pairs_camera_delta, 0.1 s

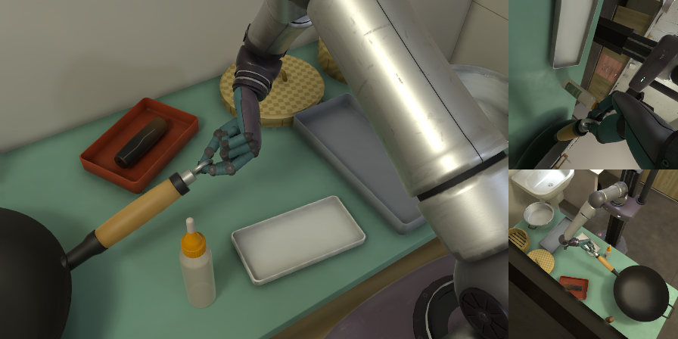R -80 -8 785, -81 58 -7, 57 77 -27, 0, tips 14 45 122, 23 51 125, 5 52 124, -10 43 56, -22 42 51. Base. Camera 1620, 1 -67 -74

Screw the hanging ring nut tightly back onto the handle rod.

position x=-1 y=-1 z=-2 rotation rx=-14.3 ry=+9.6 rz=-1.1 thumb thumb_x=+3 thumb_y=+13 thumb_z=-6 index index_x=-2 index_y=-10 index_z=-4 middle middle_x=+0 middle_y=-7 middle_z=-3 ring ring_x=+0 ring_y=+0 ring_z=+0 little little_x=+0 little_y=+0 little_z=+0 | base forward=+0 left=+0 turn_left=+0.0
